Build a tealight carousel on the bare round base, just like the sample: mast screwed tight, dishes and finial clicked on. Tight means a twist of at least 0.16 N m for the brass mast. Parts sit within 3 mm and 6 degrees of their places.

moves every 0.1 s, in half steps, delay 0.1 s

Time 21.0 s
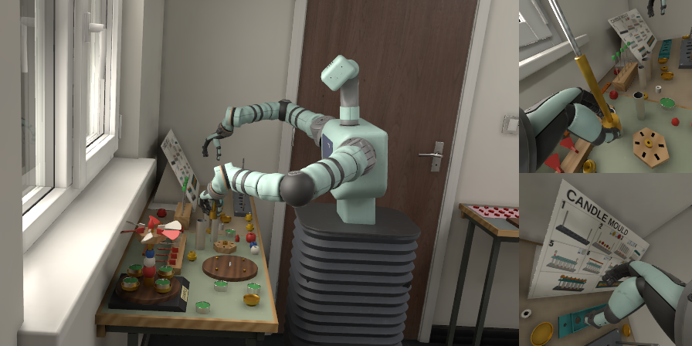C514 R462619791500600500425500566060t513503605i520576605m505576605e534569828 L475639667520590537587501451021t513478604i520445605m505445605e533591586

L537518431500464500500
L539518431500466500500
L541520430500466498500
L543530428500464498500
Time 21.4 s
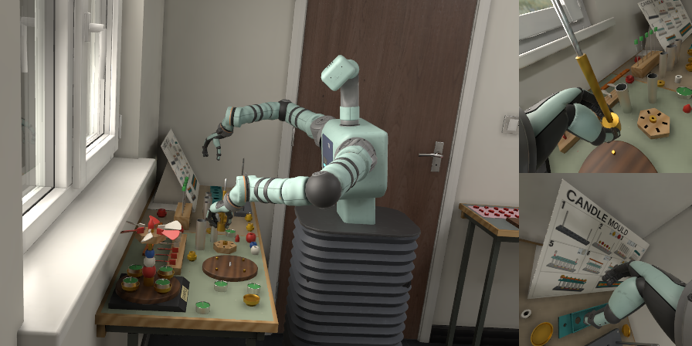C514 R462619791500600500425500566060t513503605i520576605m505576605e534569828 L483644652510590542597500477021t513478604i520445605m505445605e548587576

L544538432500466500500
L536550448498472500500
L527560465498476500500
L515552481500484500500
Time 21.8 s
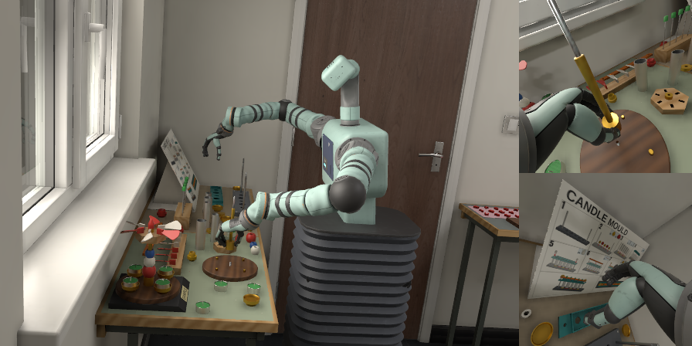C514 R462619791500600500425500566060t513503605i520576605m505576605e534569828 L491655639500590543600500501021t513478604i520445605m505445605e563588571

L505534493500490500500
L502514500
hold
L502496502
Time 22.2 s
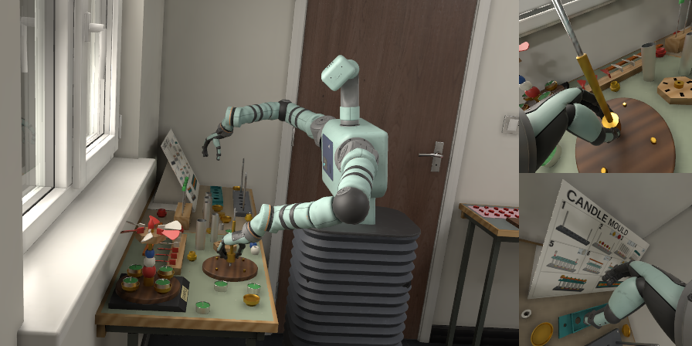C514 R461619791500600500425500566060t513503605i520576605m505576605e534569828 L492662637497590543600500507021t513478604i520445605m505445605e566595571

hold
hold
hold
hold
L500496500
